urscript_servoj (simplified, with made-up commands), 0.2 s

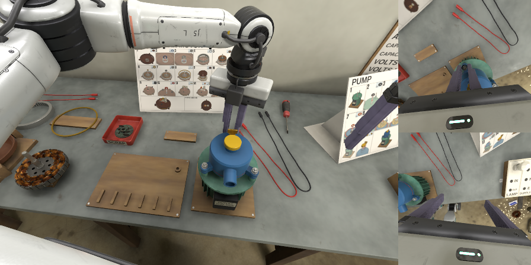R joints 101 57 -83 103 -80 105 -126, 441 -287 278, 0 0 -100, -11 -99 0, 128. L joints 101 11 -100 76 -78 85 53, 503 23 190, 0 0 -100, -19 -98 0, 19. Torso joints 374. Base. Head 15 48. Camera 146 21 561, 65 17 -74, 26 -97 0
right: servoj([1.7704, 0.9890, -1.4468, 1.7945, -1.3919, 1.8260, -2.1908])
right: rq_move(0)
left: servoj([1.7611, 0.1960, -1.7520, 1.3347, -1.3552, 1.4779, 0.9240])
left: rq_move(218)
set_torso([0.374])
set_base([0.000, 0.000, 0.0000])
set_head([0.2637, 0.8356])

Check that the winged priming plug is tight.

left: servoj([1.8203, 0.1928, -1.7121, 1.3121, -1.3106, 1.5471, 0.9114])
left: rq_move(184)
set_base([0.000, 0.000, -0.0002])
set_head([0.2662, 0.8347])
